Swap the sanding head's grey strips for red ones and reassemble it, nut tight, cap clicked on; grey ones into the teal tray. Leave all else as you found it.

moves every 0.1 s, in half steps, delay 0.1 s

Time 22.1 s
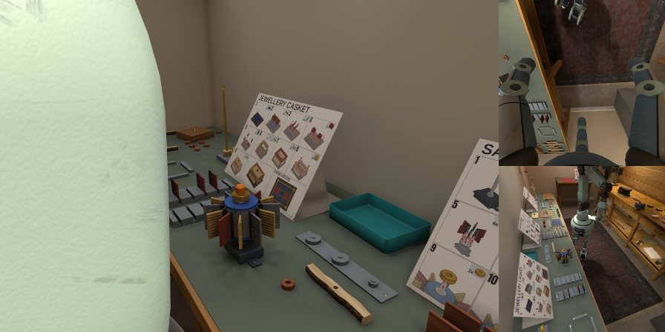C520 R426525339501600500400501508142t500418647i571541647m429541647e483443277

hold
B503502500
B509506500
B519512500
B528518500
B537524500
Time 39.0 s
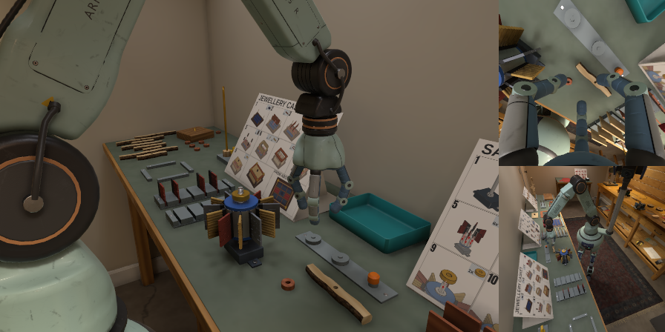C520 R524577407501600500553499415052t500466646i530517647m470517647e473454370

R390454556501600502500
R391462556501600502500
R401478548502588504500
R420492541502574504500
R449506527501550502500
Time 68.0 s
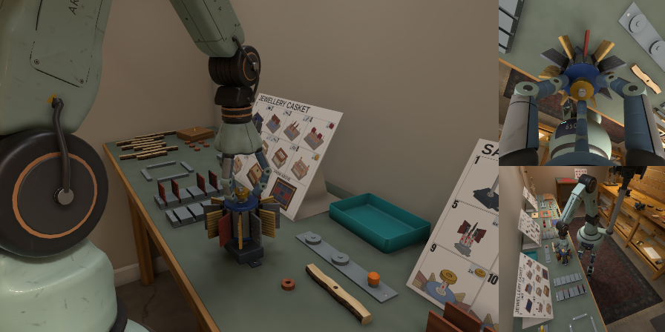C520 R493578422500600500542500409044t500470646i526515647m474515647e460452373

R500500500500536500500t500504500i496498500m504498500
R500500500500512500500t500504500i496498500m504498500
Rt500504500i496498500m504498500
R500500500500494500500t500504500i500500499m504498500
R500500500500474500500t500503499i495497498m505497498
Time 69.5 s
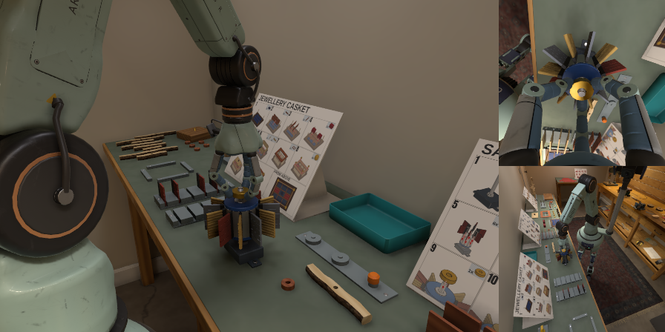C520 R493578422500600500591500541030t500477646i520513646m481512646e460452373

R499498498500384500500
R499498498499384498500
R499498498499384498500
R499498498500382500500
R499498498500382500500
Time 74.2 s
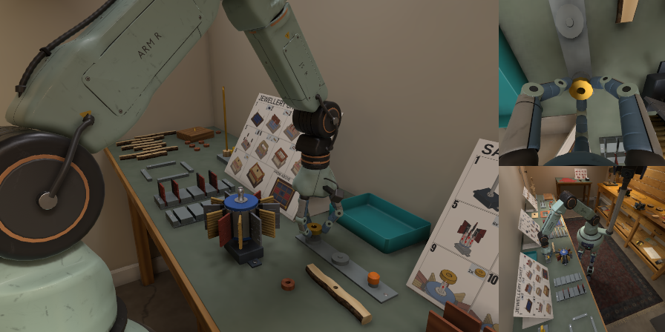C520 R533606430500600500402500517031t500475646i521511646m480511646e490479392

R499516503
R500510500
hold
hold
Rt500509497i492493496m508494496
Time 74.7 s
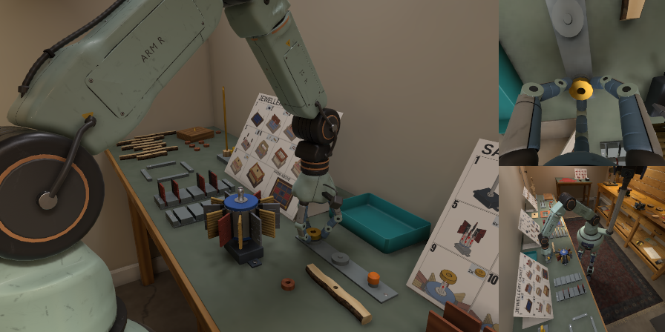C520 R533608431500600500401500517031t500476646i521511646m480511646e491480393

Rt500503499i497498499m503498499
Rt500499500i501500500m499500500
Rt500497500i503501500m497501500
Rt500495500i504502500m496502500
Rt500492500i507505500m492505500
Rt500495500
Rm496503500
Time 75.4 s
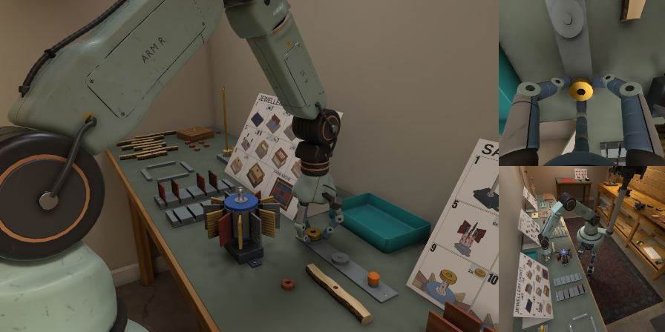C520 R533609431500600500401500517045t500468646i526515646m474515646e491480393

Ri501501500
hold
hold
R500480500
R500458500t500493500i505503500m494503500
R496432497t500482500i515509500m485509500
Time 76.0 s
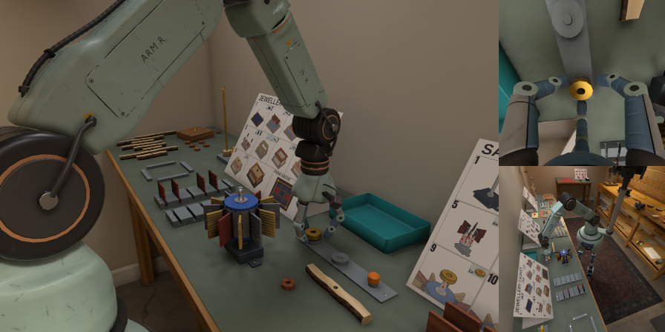C520 R533605431500600500402500517050t500467646i529516646m471516646e490478392

R492410493
R484398481m490506500
R473398473500502500500
R456406464498504501500
R438420459498506501500
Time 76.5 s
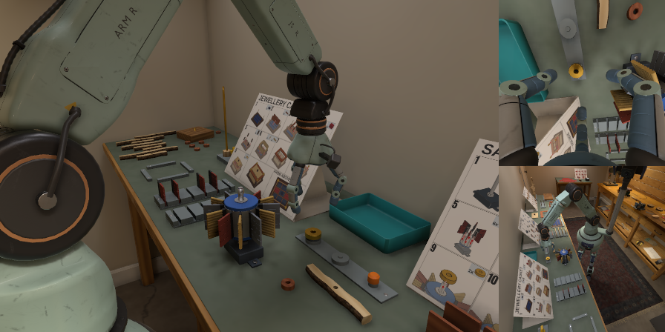C520 R528580426501600501402500518084t500450646i543525646m457525647e477461379

R417444463498506501500
R402466472498508501500
R395488491498508501500
R398506506499506503500
R420516515499506503500
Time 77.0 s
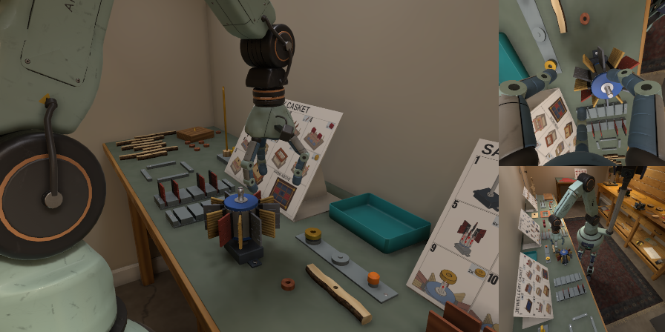C520 R503570419501600500403501525085t500449646i543525646m457525647e460450369

R444520518
R470532512
R491544504
R500546500
R500540500t500505500i496497500m504497500
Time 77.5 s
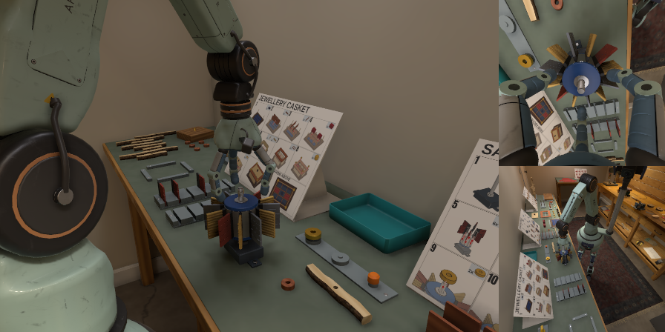C520 R493578422500600499404500527085t500449646i543525646m457525647e461453374

R500522500
R500506500t500505500i496497500m504497500
Rt500505500i496498500m504498500
Rt500505500i496498500m505498500
R500500500t500505500i496498500m505498500
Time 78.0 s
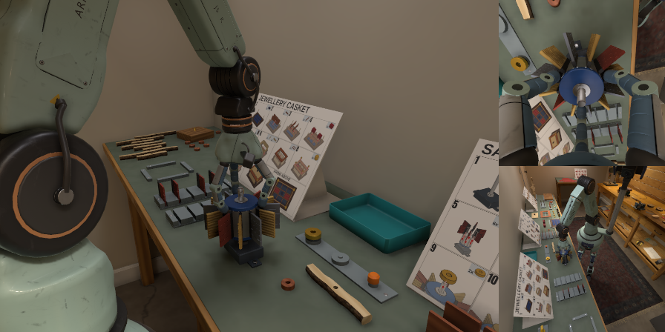C520 R493582422500600500404500527072t500456646i539522646m461522647e462454376

Rt500505500i496498500m504498500
Rt500499500i496498500m500499500
Rt500502500m503498500
Rt500509498i489494497m512493497
Rt500517496i482490495m520489494
Rt500518495i479488493m522487492
hold
Rm521487493
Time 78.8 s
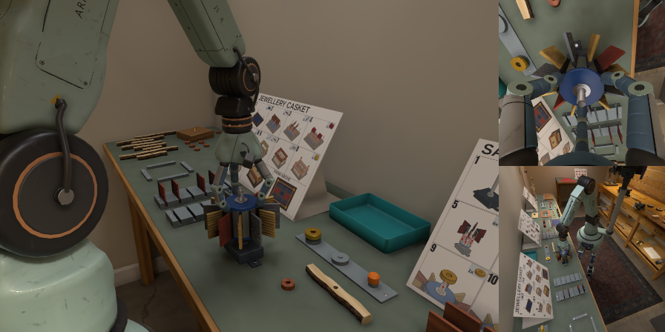C520 R493583422500600500404500527064t500460646i534520646m465520646e462454376

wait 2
R500490500
R500480500
R500466500
R500456500
R500448500
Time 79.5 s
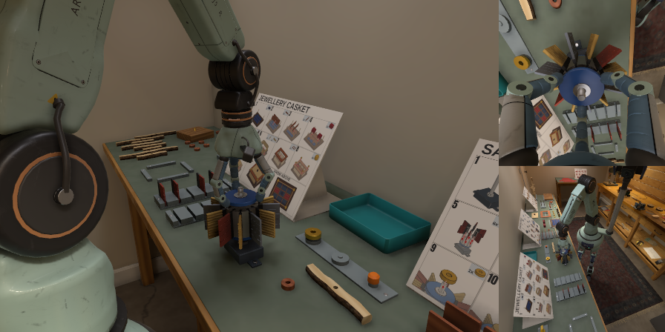C520 R493577422500600500404500527064t500460646i534520646m465520646e459451372

R502450499500502500500
R516458497500510500500
R535472494500520500500
R563492487500534500500
R585514483500546500500
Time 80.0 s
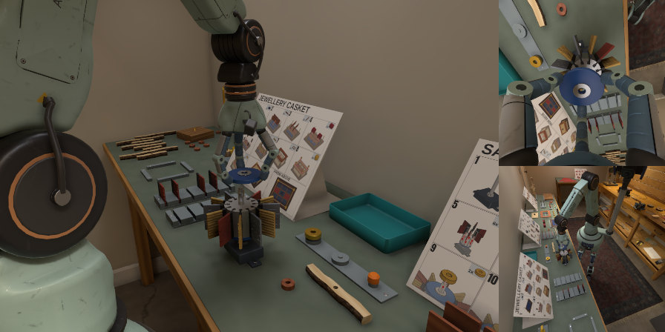C520 R499566421500600500407500537064t500460646i534520646m465520646e459450368

R600536477498554501500
R608550476500558500500
R609562478499560498500
R607572477499558498500
R594584478501552497500
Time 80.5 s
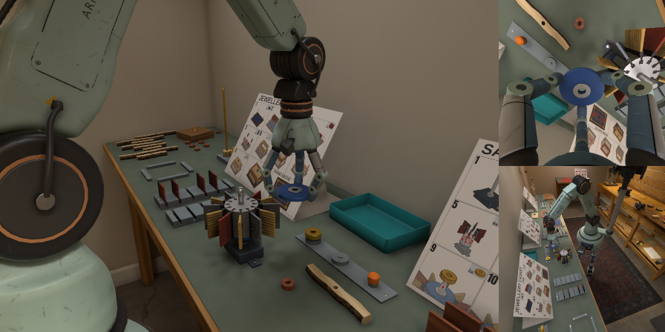C520 R526579415499600499439500579064t500460646i534520646m465520646e479460376

R582590480501544497500
R560588486499532498500
R540582491499522498500
R520560495501512497500
R506536499
